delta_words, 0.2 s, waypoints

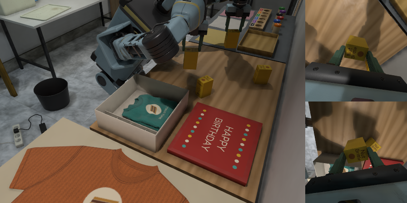R 175 471 948, 0 100 -1, 99 0 -10, 60. L 423 470 1164, 0 100 -1, 100 0 -7, 60. Base. Camera 683, 0 64 77, 100 0 0

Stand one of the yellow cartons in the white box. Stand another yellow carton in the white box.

R left 5 away 5 tipaway 0 close 3 L left 6 up 1 tipaway 0 close 3 B500500500
